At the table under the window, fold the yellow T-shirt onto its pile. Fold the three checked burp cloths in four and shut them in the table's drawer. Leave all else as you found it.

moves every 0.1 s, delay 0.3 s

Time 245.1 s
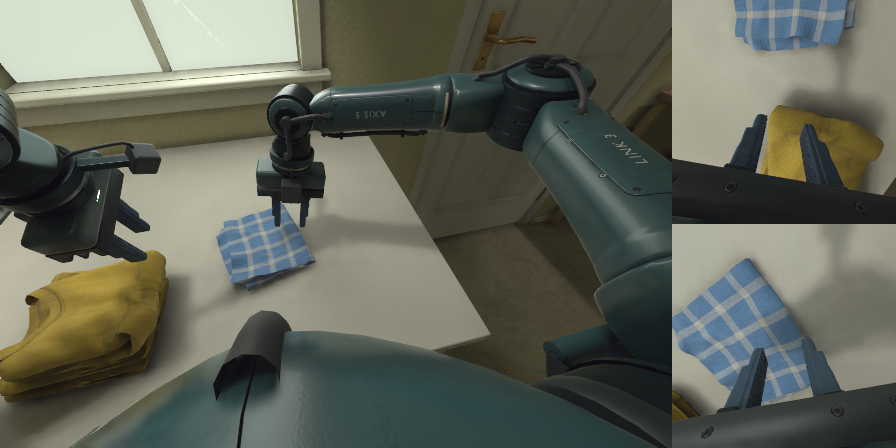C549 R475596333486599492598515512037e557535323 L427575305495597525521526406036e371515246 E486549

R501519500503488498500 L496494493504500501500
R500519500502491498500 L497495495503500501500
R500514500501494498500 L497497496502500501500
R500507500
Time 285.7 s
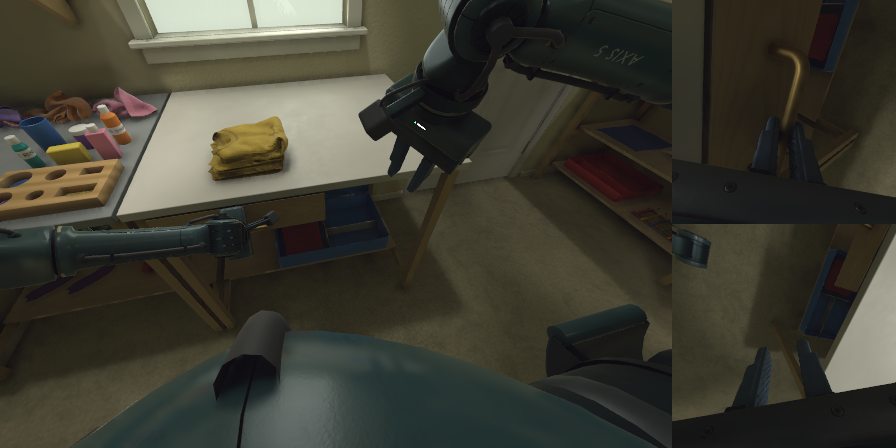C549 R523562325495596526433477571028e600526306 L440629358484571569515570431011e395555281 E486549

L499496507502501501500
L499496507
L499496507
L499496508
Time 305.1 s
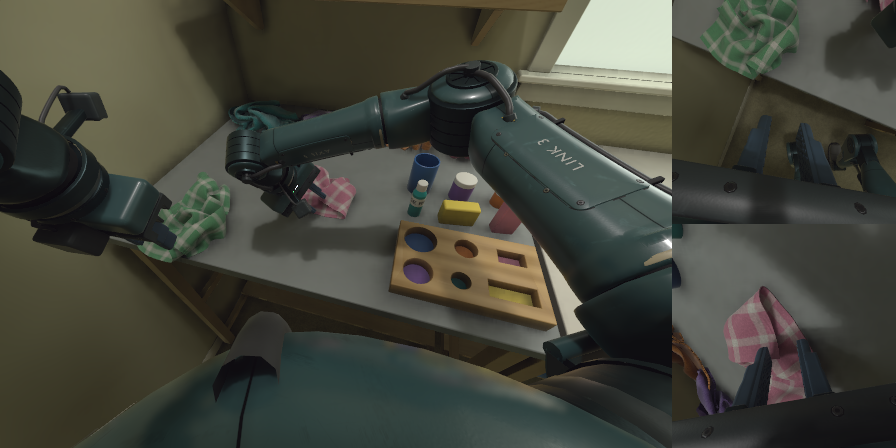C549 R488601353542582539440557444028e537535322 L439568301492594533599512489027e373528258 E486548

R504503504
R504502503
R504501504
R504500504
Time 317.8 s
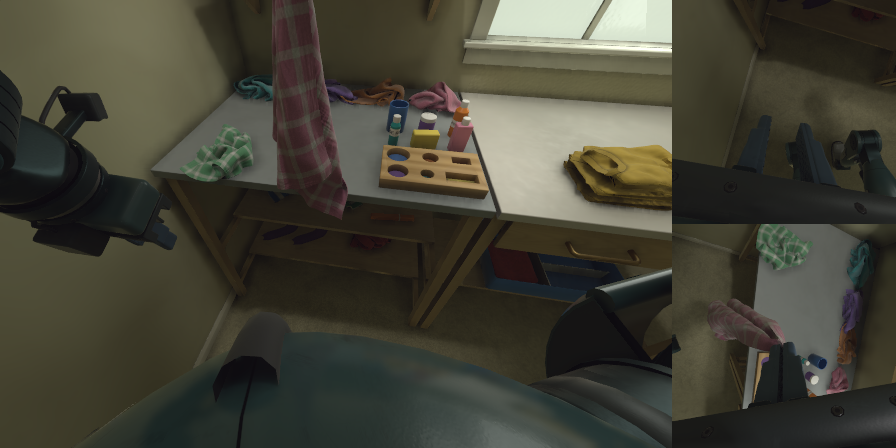C549 R488485349480588542482454587002e553484302 L439568301492594534599512489027e374529258 E486548

B498493497
B498491497
B497488496
B497486495
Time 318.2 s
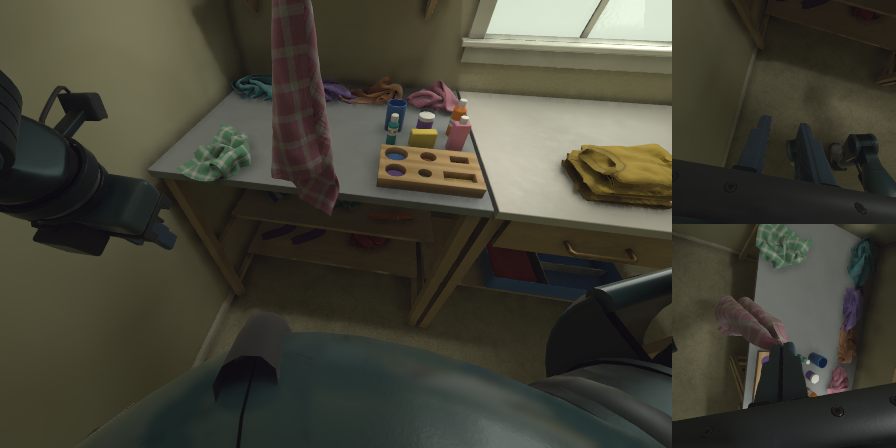C549 R488485349480588542482454587002e553484302 L439568301492594533599512489027e374528258 E486548

B497484494
B497482493
B496480493
B495478492
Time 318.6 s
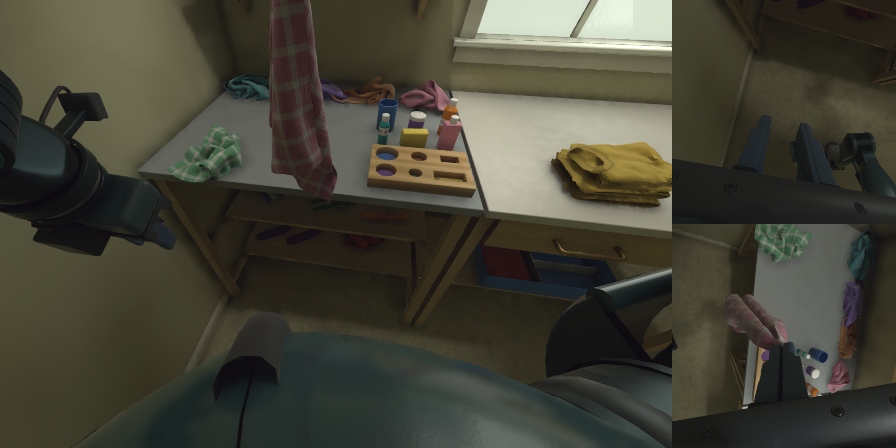C549 R488485349480588542482454587002e553484302 L439568301492594533599512489027e373528258 E486548

B495477492
B495475491
B495473491
B495471490
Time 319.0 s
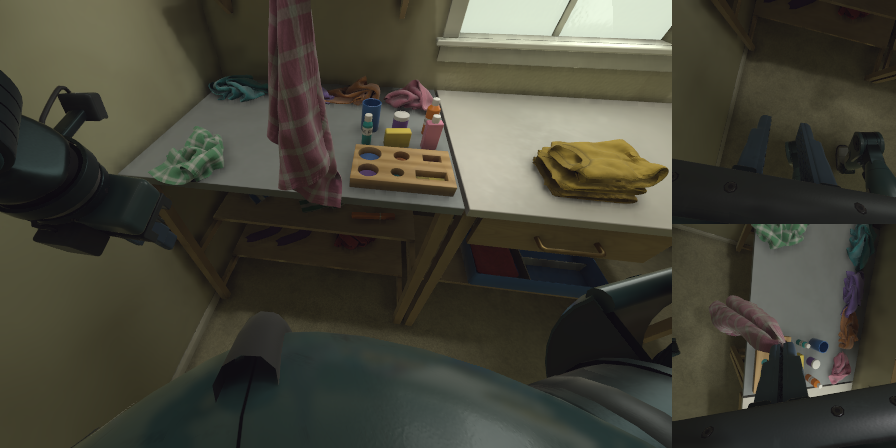C549 R488485349480588542482454587002e554484302 L439568301492594533599512489027e375528258 E486548

B494470489
B494469488
B493468488
B493466488
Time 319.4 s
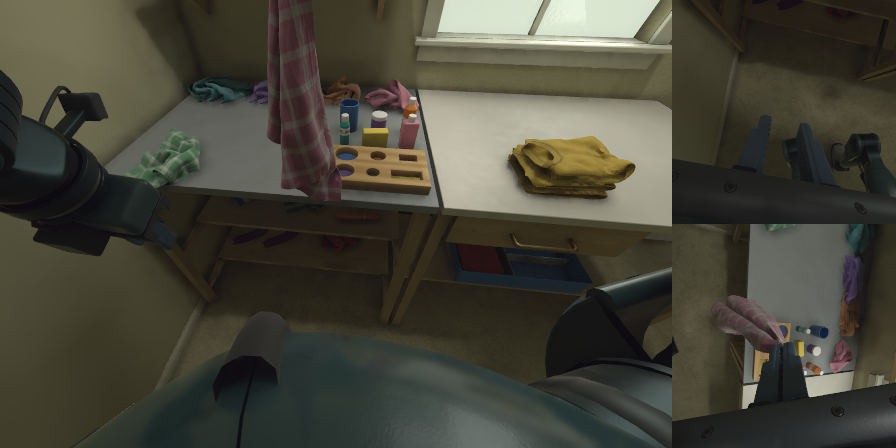C549 R488485349480588542482454587002e553484302 L439568301492594533599512489027e373528258 E486548

B493465488
B493464487
B493463486
B493462486
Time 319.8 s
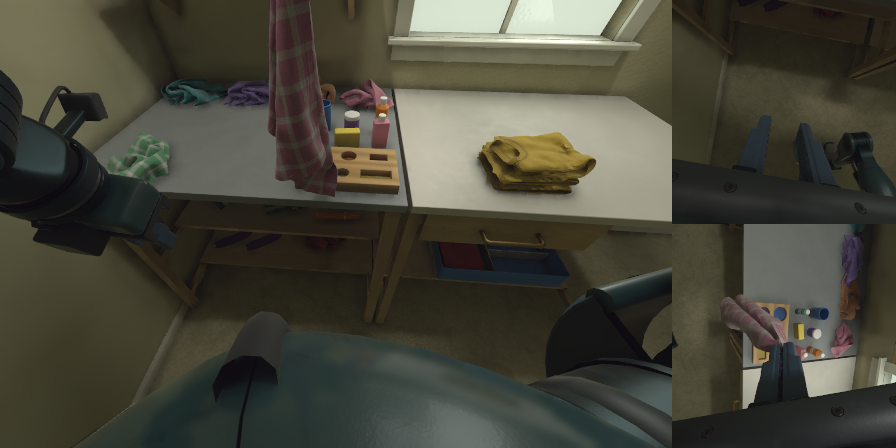C549 R488485349480588542482454587002e553484302 L439568301492594533599512489027e374528258 E486548

B492461486
B492460486
B492459486
B492459486
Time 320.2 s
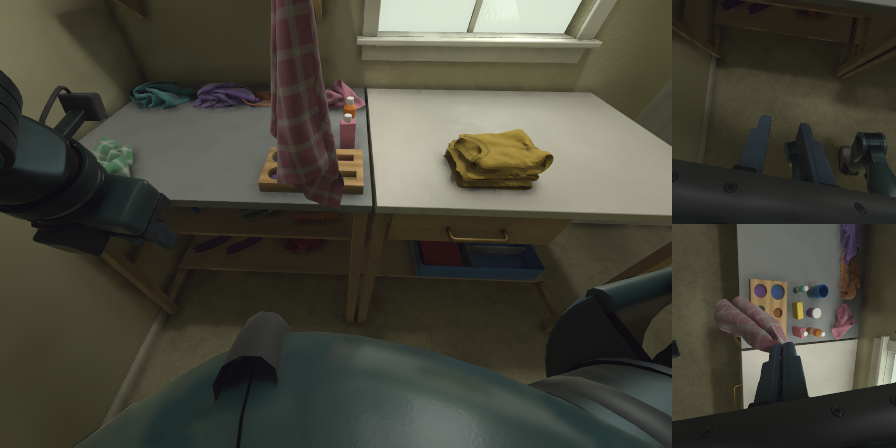C549 R488485349480588542482454587002e553484302 L439568301492594533599512489027e373528258 E486548

B492459485
B492459485
B491459485
B491458485
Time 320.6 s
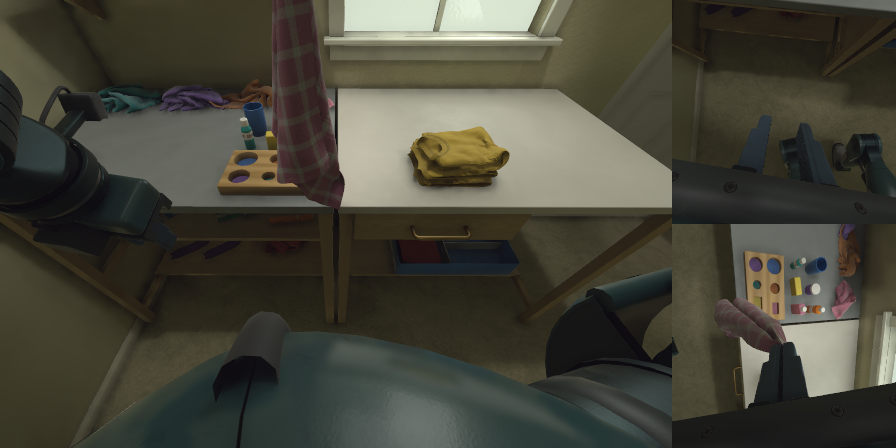C549 R488485349480588542482454587002e553484302 L439568301492594533599512489027e373528258 E486548

B492458485
B492458485
B492459485
B492460485
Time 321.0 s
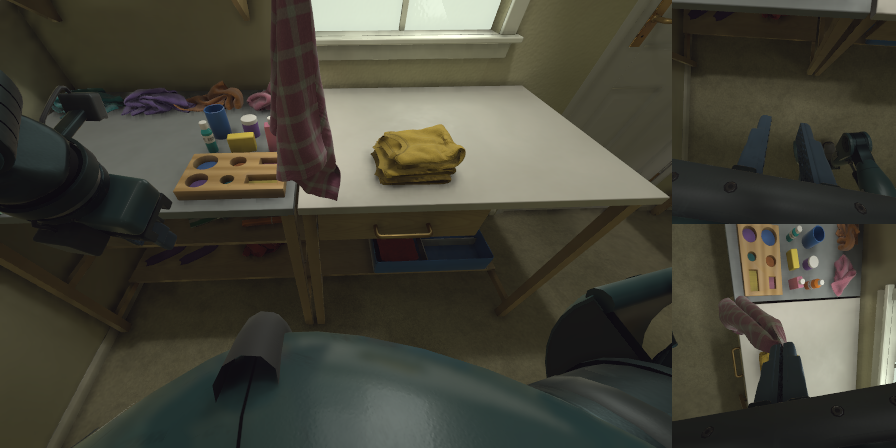C549 R488485349480588542482454587002e553484302 L439568301492594533599512489027e374528258 E486548

B492460485
B492460486
B492460486
B492461486
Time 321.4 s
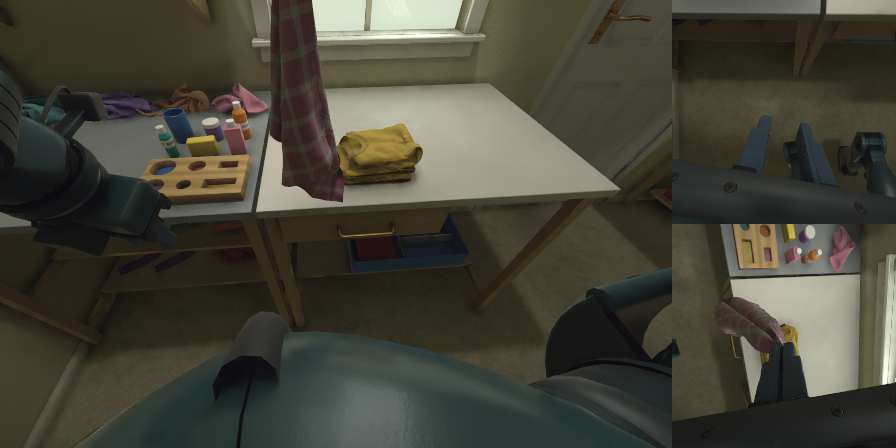C549 R488485349480588542482454587002e553484302 L439568301492594533599512489027e373528258 E486548

B492462486
B493464487
B493465488
B493466488
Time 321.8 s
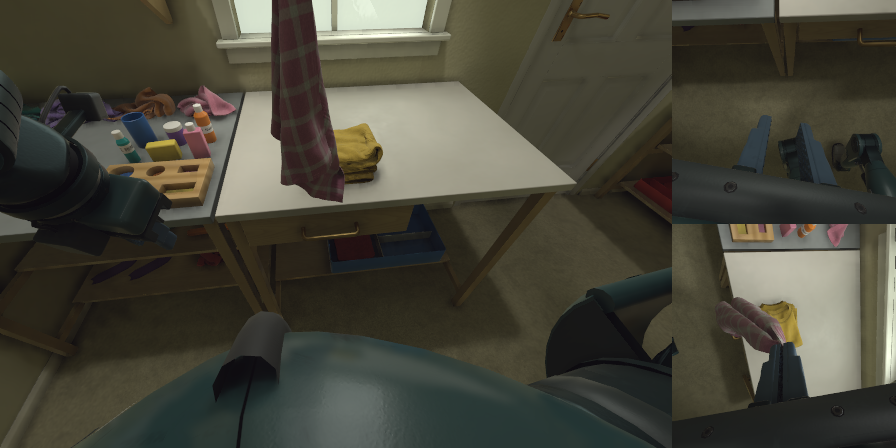C549 R488485349480588542482454587002e553484302 L439568301492594533599512489027e373528258 E486548

B493467488
B494468488
B494469489
B495471490
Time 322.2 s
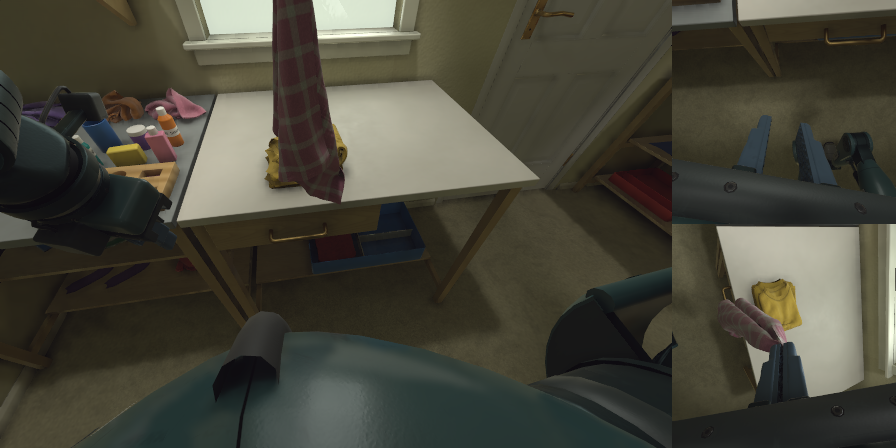C549 R488485349480588542482454587002e553484302 L439568301492594533599512489027e374528258 E486548

B495473490
B495474491
B495476491
B496478492
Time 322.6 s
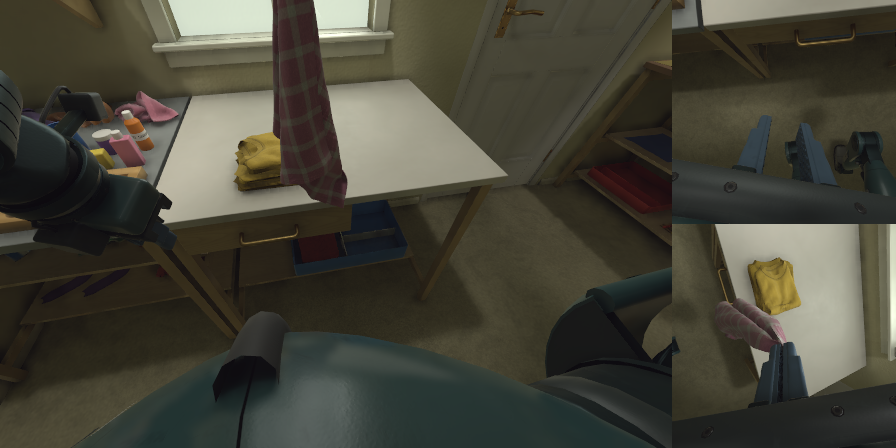C549 R488485349480588542482454587002e552484302 L439568301492594533599512489027e373528258 E486548

B496480493
B496481494
B497483494
B497486494
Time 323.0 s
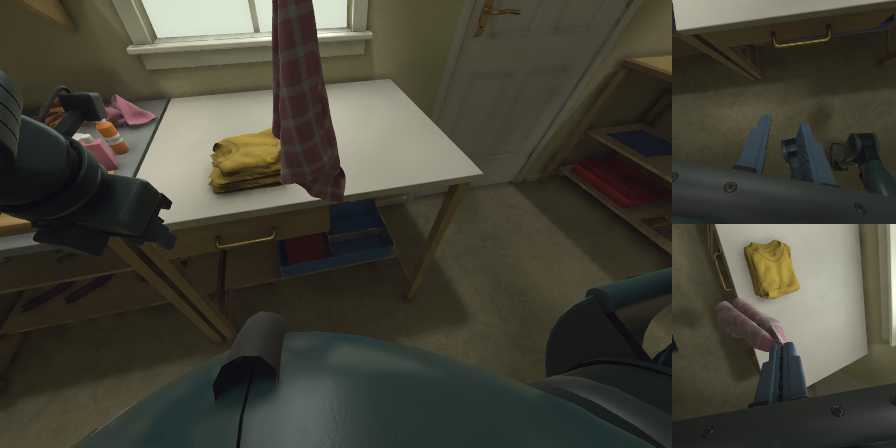C549 R488485349480588542482454587002e552484302 L439568301492594533599512489027e373528258 E486548

B498488495
B498489496
B498491497
B499494498
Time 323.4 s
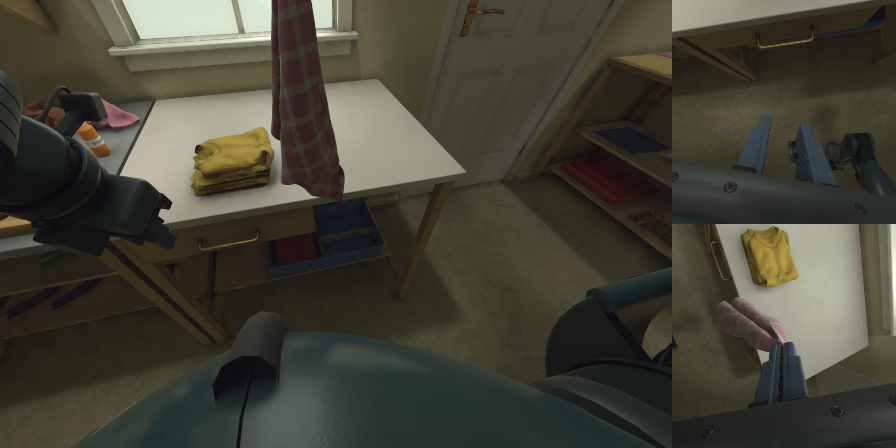C549 R488485349480588542482454587002e552484302 L439568301492594533599512489027e373528258 E486548

B499496499
hold
B502498500
B509496500
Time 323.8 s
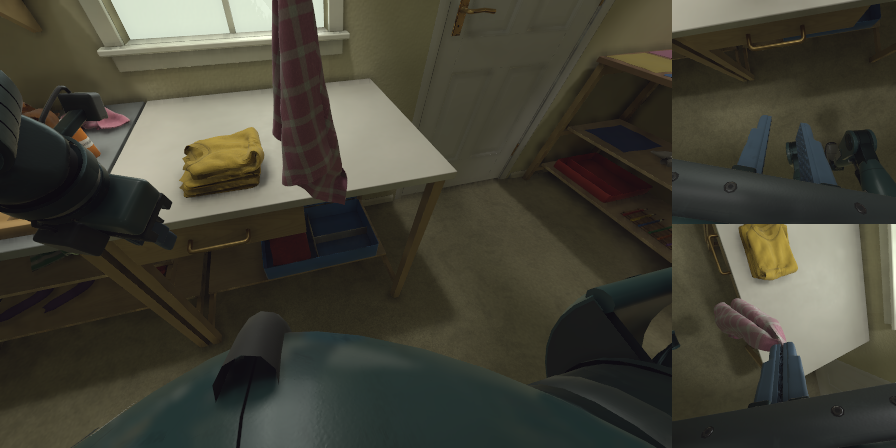C549 R488485349480588542482454587002e552484302 L439568301492594533599512489027e373528258 E486548

B518491500
B527487500
B534483500
B542480501
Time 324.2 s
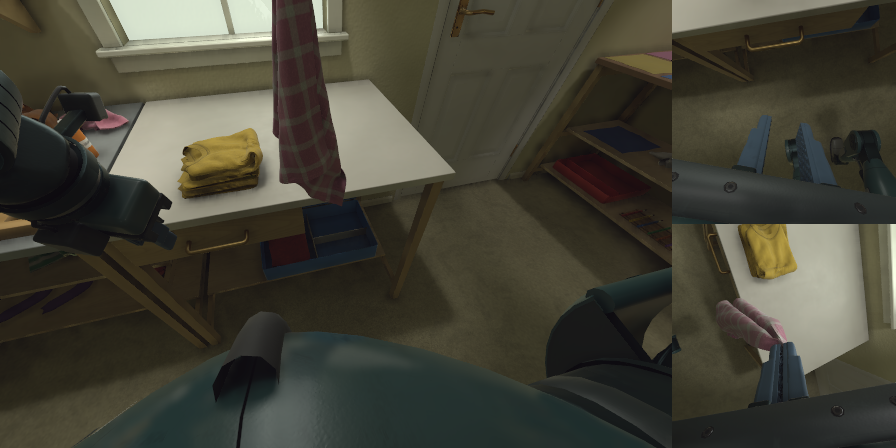C549 R488485349480588542482454587002e553484302 L439568301492594534599512489027e374529258 E486548

B548476501
B554474501
B558472500
B561470501
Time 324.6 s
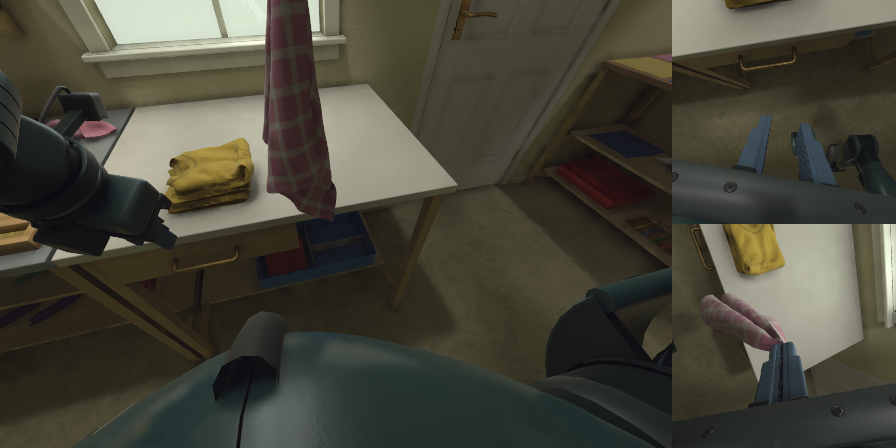C549 R488485349480588542482454587002e553484302 L439568301492594534599512489027e373529258 E486548

B562469501
B563469501
B563470501
B561470501
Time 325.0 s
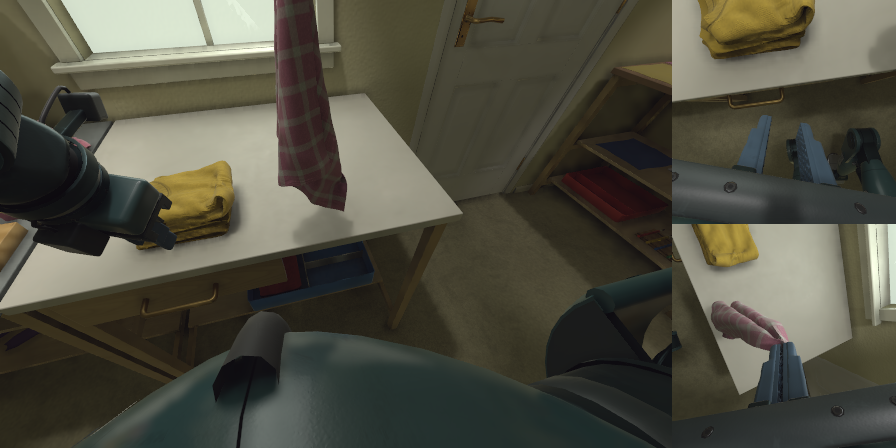C549 R488485349480588542482454587002e553484302 L439568301492594533599512489027e374528258 E486548

B557472501
B553474500
B547477500
B541480500
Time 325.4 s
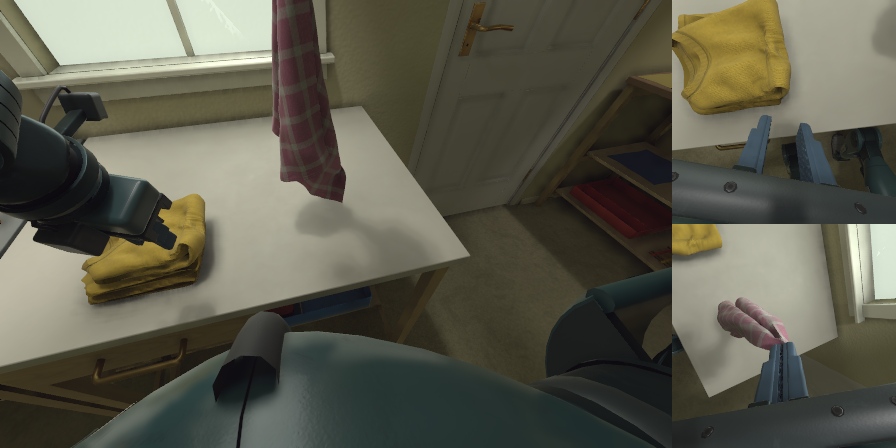C549 R488485349480589542482454587002e553484302 L439568301492594533599512489027e374528257 E486548

B533484501
B526488501
B517492500
B508496500
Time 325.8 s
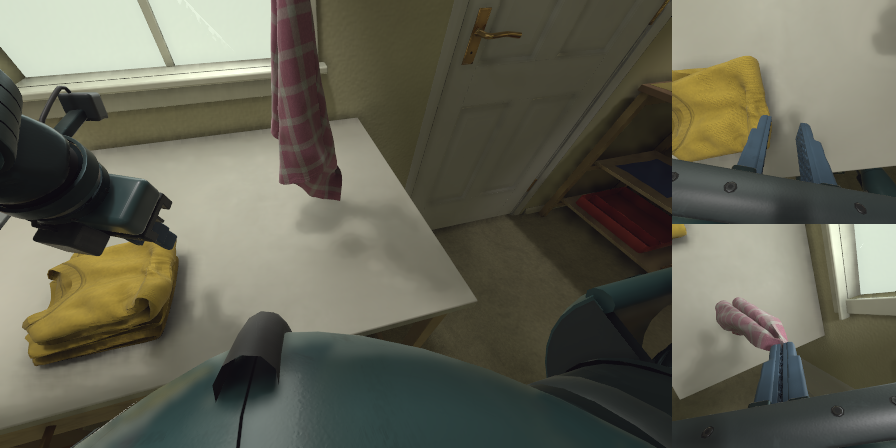C549 R488485349480589542482455587002e553484303 L439568301492594533599512489027e374528259 E486548

hold
hold
hold
hold
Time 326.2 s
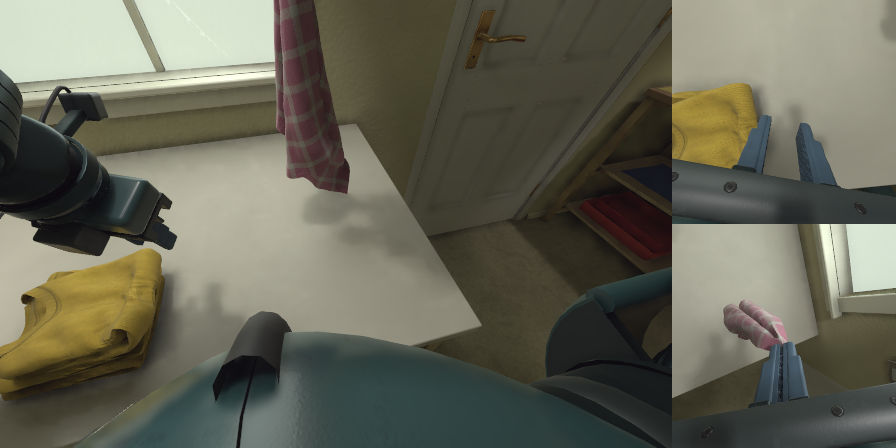C549 R488485349480589542482455587002e553484301 L439568301492594533599512489027e373528257 E486548

hold
hold
hold
hold
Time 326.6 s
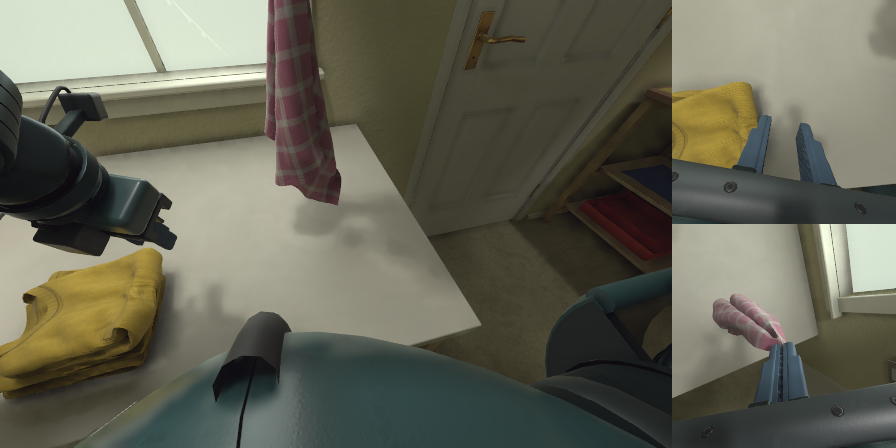C549 R488485349480588542482454587002e553484302 L439568301492594533599512489027e373528258 E486548

hold
hold
hold
hold
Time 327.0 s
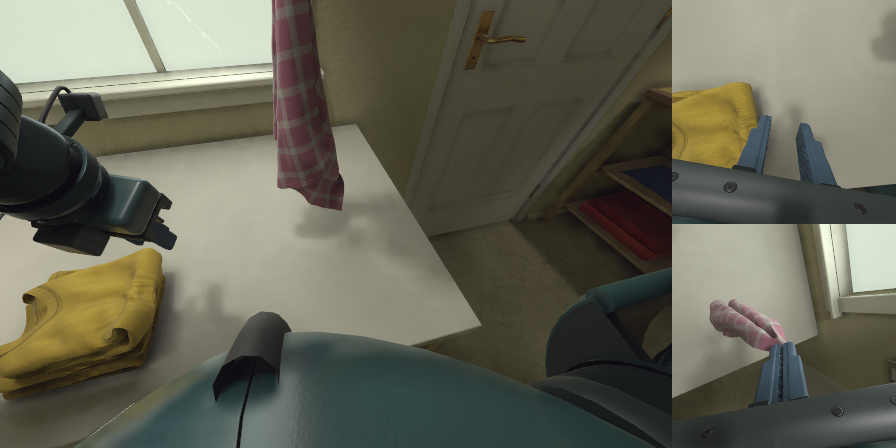C549 R488485349480588542482454587002e553484302 L439568301492594533599512489027e373528258 E486548

hold
hold
hold
hold
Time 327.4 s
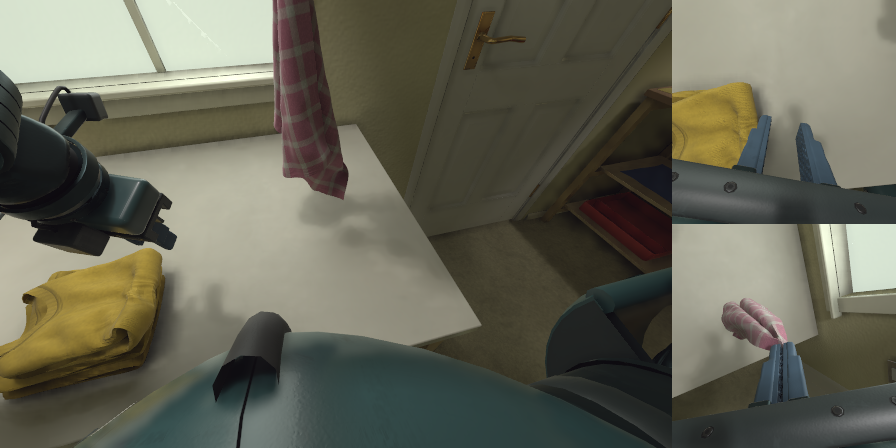C549 R488485349480588542482454587002e553484302 L439568301492594533599512489027e373528258 E486548

hold
hold
hold
hold
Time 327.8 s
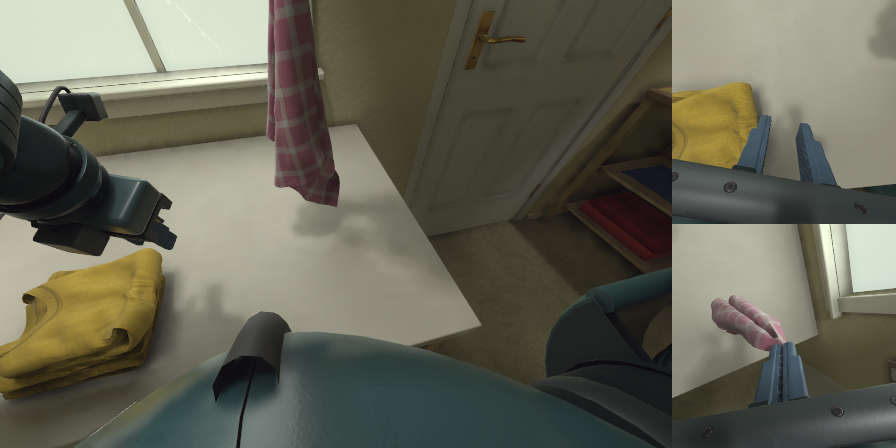C549 R488485349480588542482454587002e553484302 L439568301492594533599512489027e373528258 E486548

hold
hold
hold
hold
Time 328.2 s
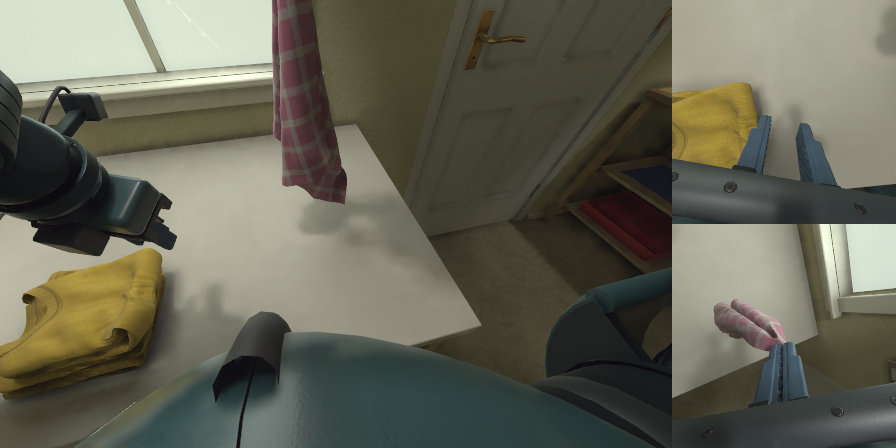C549 R488485349480588542482454587002e553484302 L439568301492594533599512489027e373528258 E486548

hold
hold
hold
hold
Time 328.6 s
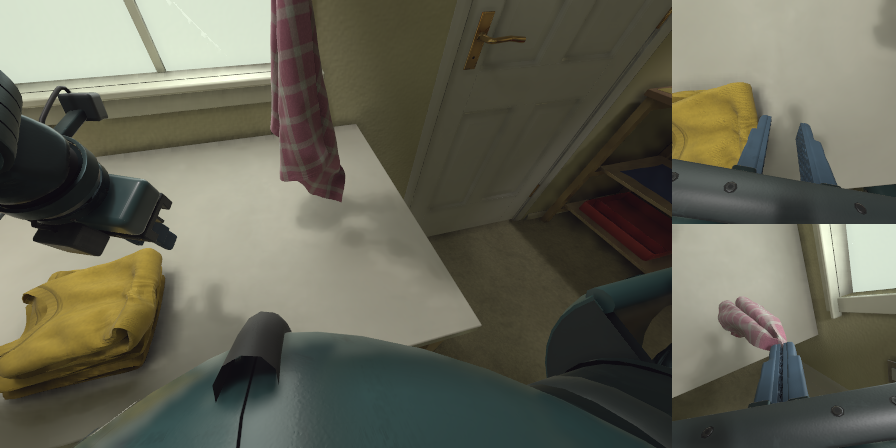C549 R488485349480588542482454587002e553484302 L439568301492594533599512489027e373528258 E486548

hold
hold
hold
hold
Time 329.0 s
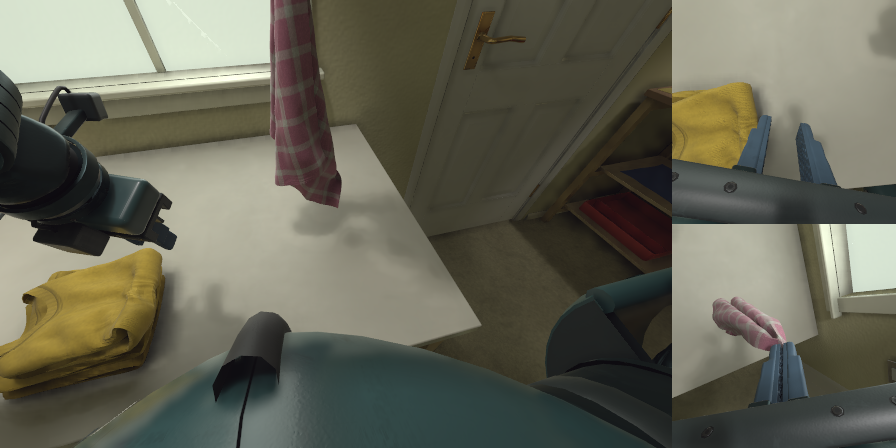C549 R488485349480588542482454587002e553484302 L439568301492594533599512489027e373528258 E486548

hold
hold
hold
hold
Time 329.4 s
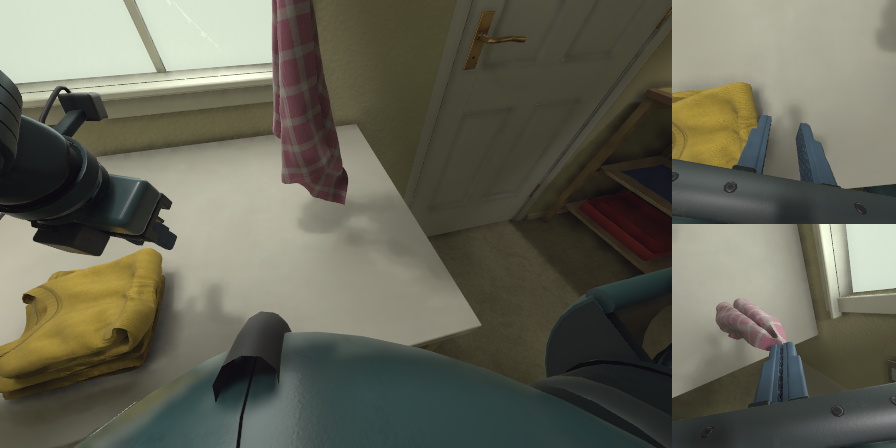C549 R488485349480588542482454587002e553484302 L439568301492594533599512489027e373528258 E486548

hold
hold
hold
hold
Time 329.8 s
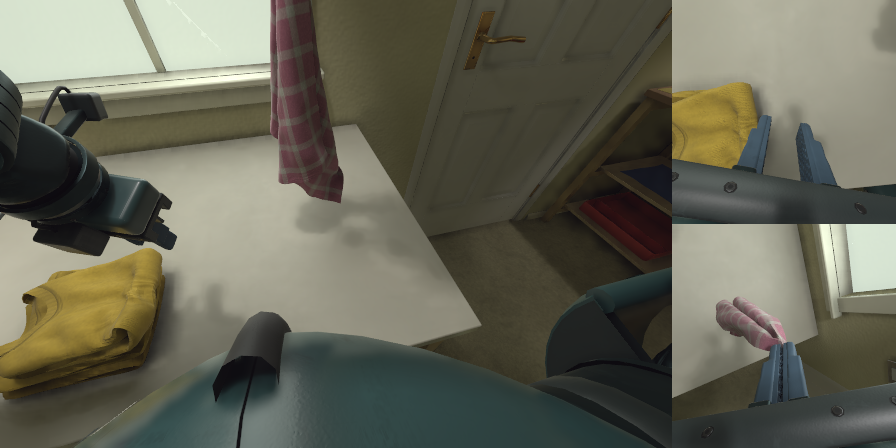C549 R488485349480588542482454587002e553484302 L439568301492594533599512489027e373528258 E486548

hold
hold
hold
hold
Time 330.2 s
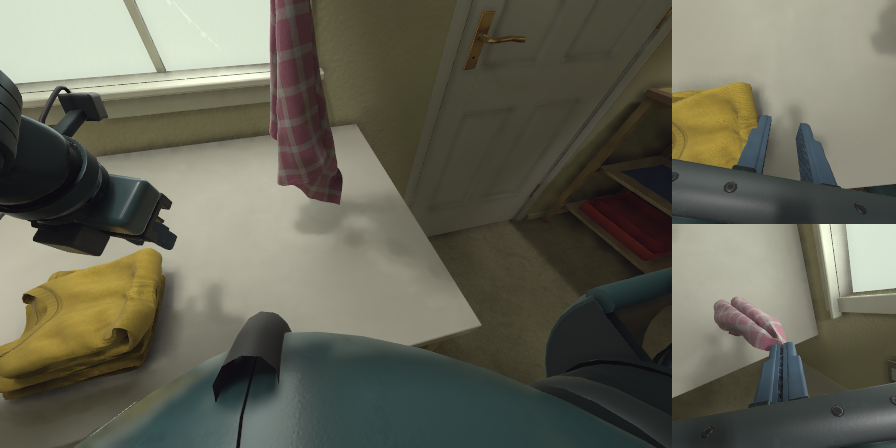C549 R488485349480588542482454587002e553484302 L439568301492594533599512489027e373528258 E486548

hold
hold
hold
hold
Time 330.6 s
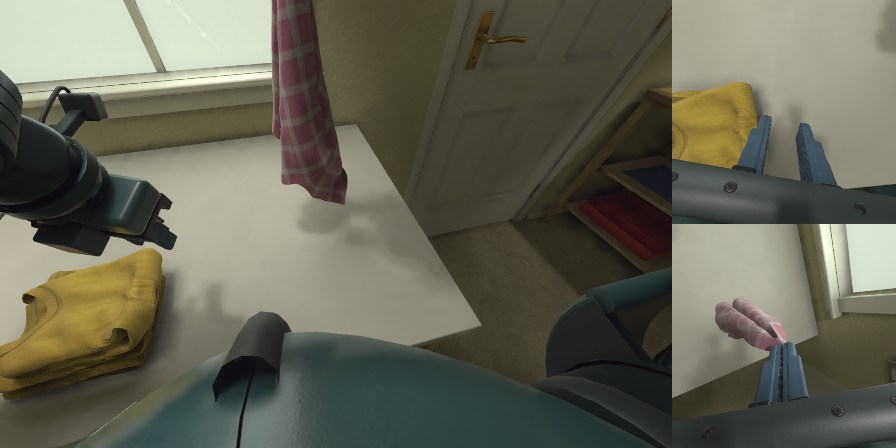C549 R488485349480588542482454587002e553484302 L439568301492594533599512489027e373528258 E486548

hold
hold
hold
hold
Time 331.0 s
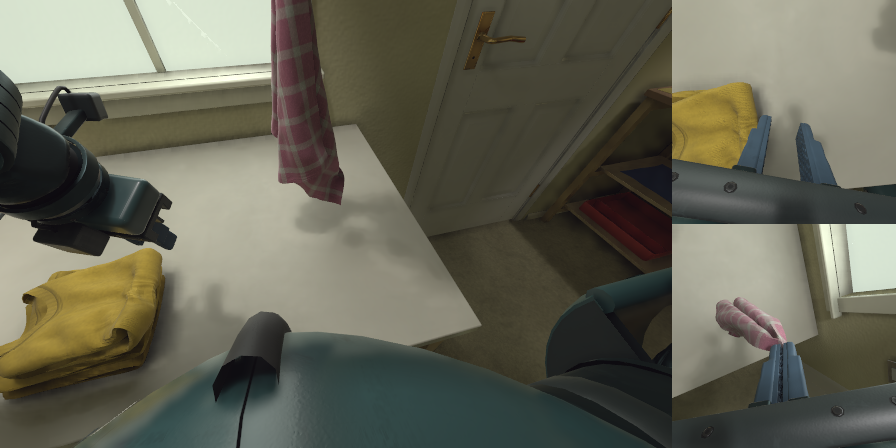C549 R488485349480588542482454587002e553484302 L439568301492594533599512489027e373528258 E486548

R493500506502497500500
R486500513504493501500
R478500519506489502500
R474500523508487502500
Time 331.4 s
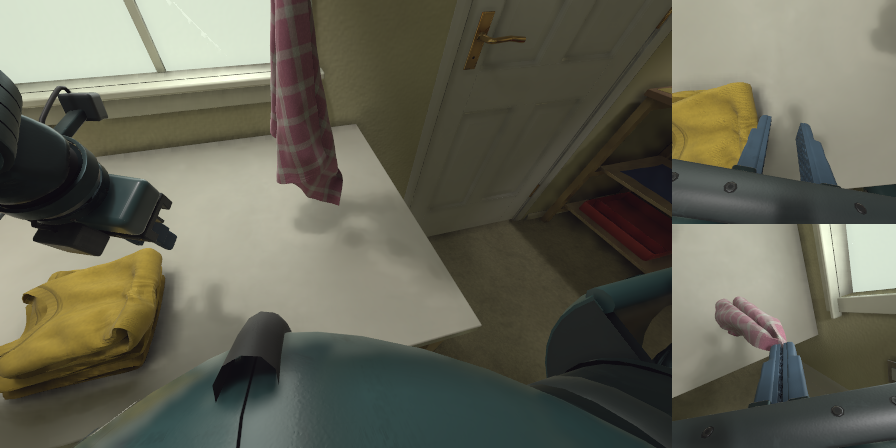C549 R488485349480588542481454587002e553484302 L439568301492594533599512489027e373528258 E486548

R472501524509486502500
R471501523510486502500
R473502521510486502500
R473502520509486502500
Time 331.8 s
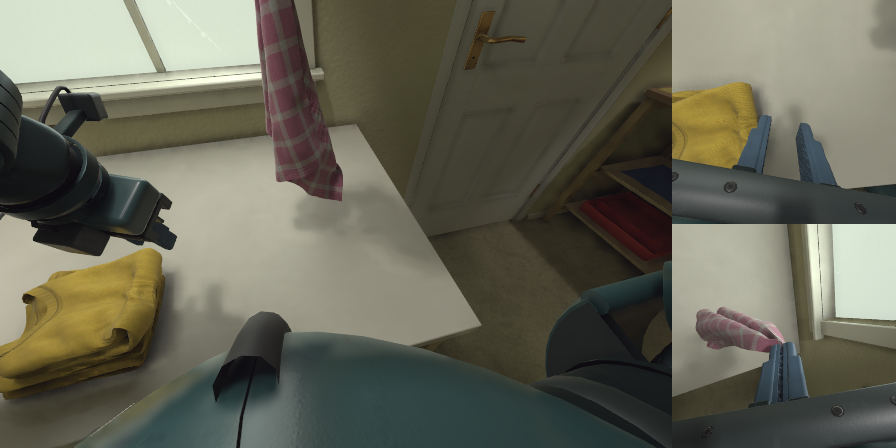C549 R478485357471584546469446578002e547486303 L439568301492594533599512489027e373528258 E486548

R473504519509487503500
R472507519509488504500
R472513518508490504500
R472519517507491504500
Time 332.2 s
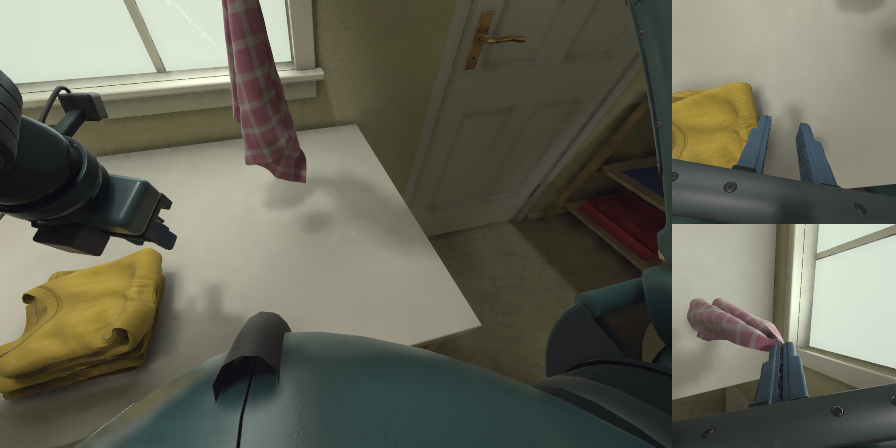C549 R467486366459576550456436562002e540489305 L439568301492594533599512489027e373528258 E486548

R477523513506492504500
R486524508504493504500
R497524501501496501500
R504524495498499497500
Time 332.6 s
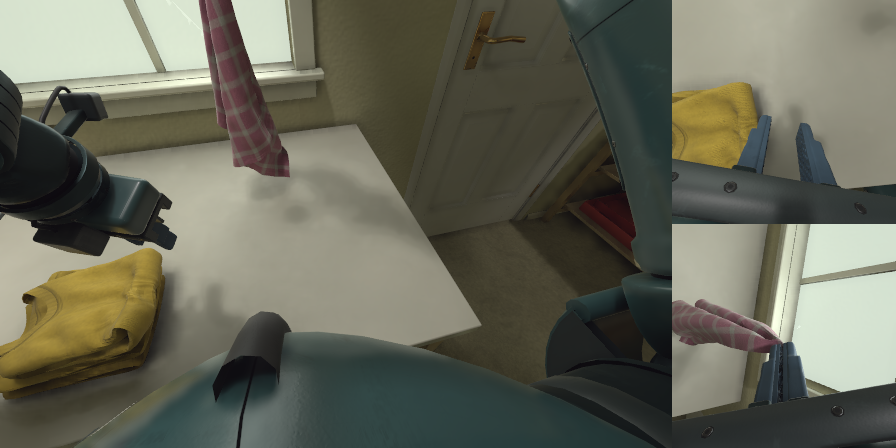C549 R455493374447568551451427548002e536495309 L439568301492594533599512489027e374528258 E486548

R509525492497500496500
R513525490496500496500
R517526487496500496500
R518526485496500495500
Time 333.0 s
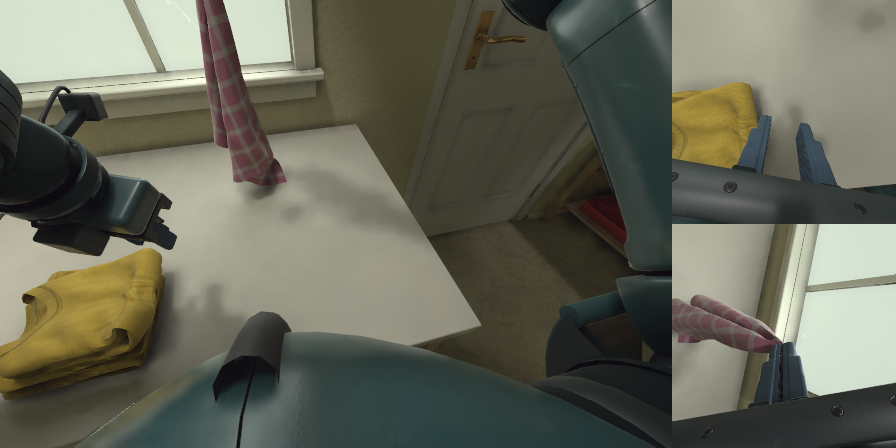C549 R454503374445568549449427545002e541501313 L439568301492594533599512489027e373528258 E486548

R520526483496500495500
R522526482496500496500
R524527481496500496500
R524526480495499495500
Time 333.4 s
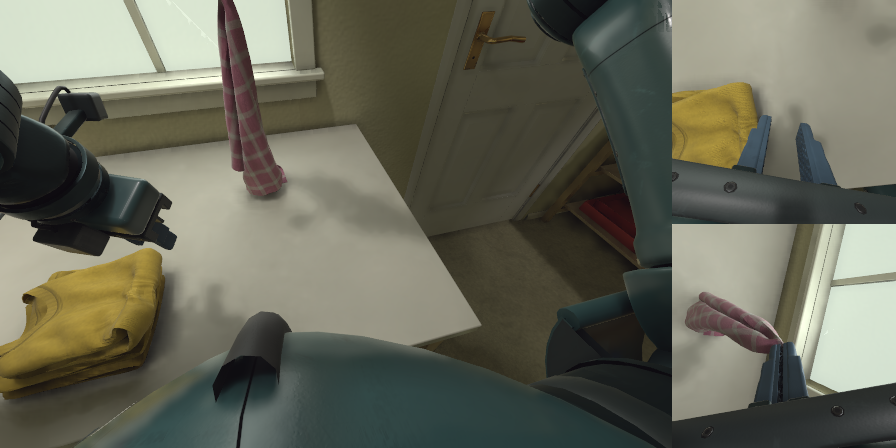C549 R461514368450574545445433549002e550504316 L439568301492594533599512489027e373528258 E486548

R524526479495499495500
R525526479496500495500
R525526480496500496500
R525526480496500496500
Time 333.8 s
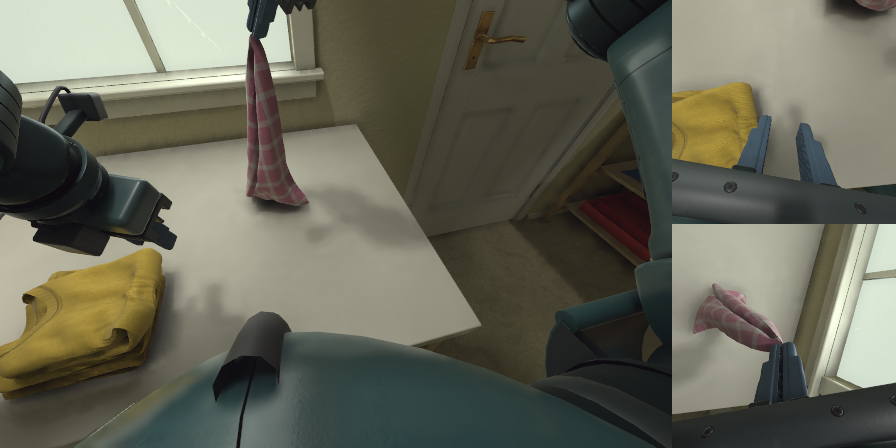C549 R471525360454579540440439553002e562508317 L439568301492594533599512489027e373528258 E486548

R524526480496500495500
R523525481496500495500e520505495
R521524482496500496500e519505495
R520523483496499496500
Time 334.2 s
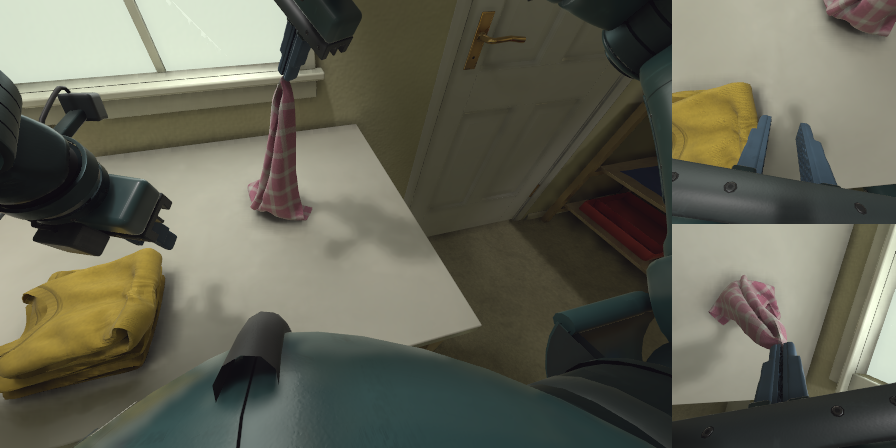C549 R481536351459584536437445556002e573512316 L439568301492594533599512489027e373528258 E486548

R520524484496499496500
R520524484496500496500
R520523483496500496500
R521523483497500496500
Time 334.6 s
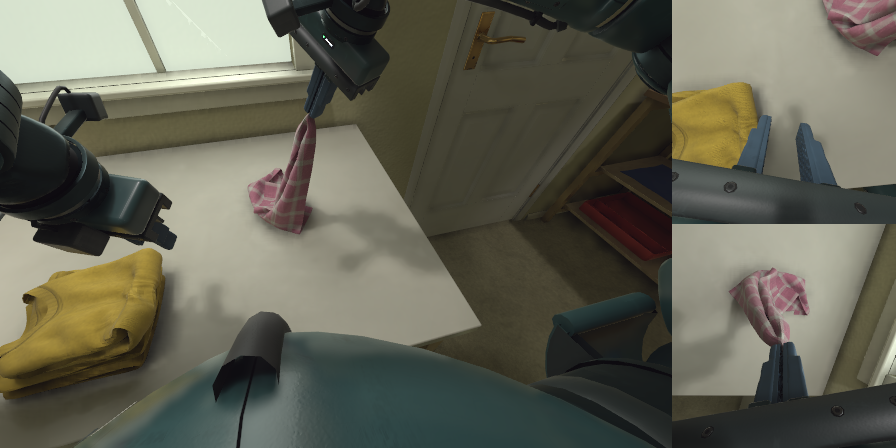C549 R490546344464588531434453558002e582515314 L439568301492594533599512489027e373528258 E486548

R521524483497500496500
R521523483497500496500
R521522483496500496500
R521523483496500496500
